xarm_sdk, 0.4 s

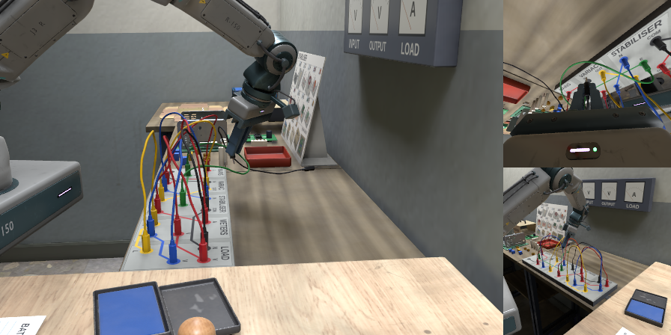R 513 230 112, -41 19 -89, -42 -91 0, 10. Base. Camera 695 -800 354, -13 96 -26, 99 14 -1
arm.set_servo_cartesian([513.4, 230.1, 111.7, -180.0, 26.7, -25.1])
arm.set_gripper_position(80)
base.move(0.0, 0.0, 0.0)

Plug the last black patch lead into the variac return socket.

arm.set_servo_cartesian([460.0, 256.9, 71.8, -179.5, 39.3, -16.1])
arm.set_gripper_position(1)
